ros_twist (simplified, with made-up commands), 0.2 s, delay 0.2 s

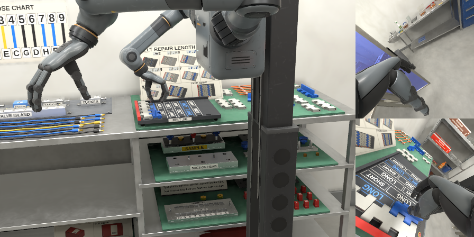R 251 -419 110, 0 0 -100, -100 -1 0, 23, tips 17 27 123, 25 67 124, 6 66 125, -14 67 121. L 542 403 352, 0 0 -100, -92 -39 0, 96, tips 17 13 122, 29 -106 123, 6 -107 125, -18 -107 121. Base. Camera 412 1363 598, -13 -94 -31, -99 15 -3

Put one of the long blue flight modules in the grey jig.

right_twist: {linear: {x: -0.199, y: -0.121, z: -0.001}, angular: {x: -0.01, y: -0.01, z: 0.22}}
right_gripper: {position: 0.024}
right_thumb: {thumb_x: 0.000, thumb_y: 0.000, thumb_z: 0.000}
right_index: {index_x: 0.000, index_y: 0.000, index_z: 0.000}
right_middle: {middle_x: 0.000, middle_y: 0.000, middle_z: 0.000}
right_ring: {ring_x: 0.000, ring_y: 0.000, ring_z: 0.000}
left_twist: {linear: {x: 0.000, y: 0.000, z: 0.000}, angular: {x: 0.00, y: 0.00, z: 0.00}}
left_gripper: {position: 0.096}
left_thumb: {thumb_x: 0.000, thumb_y: 0.000, thumb_z: 0.000}
left_index: {index_x: 0.000, index_y: 0.000, index_z: 0.000}
left_middle: {middle_x: 0.000, middle_y: 0.000, middle_z: 0.000}
left_ring: {ring_x: 0.000, ring_y: 0.000, ring_z: 0.000}
cmd_vel: {linear: {x: 0.000, y: 0.000}, angular: {z: 0.00}}
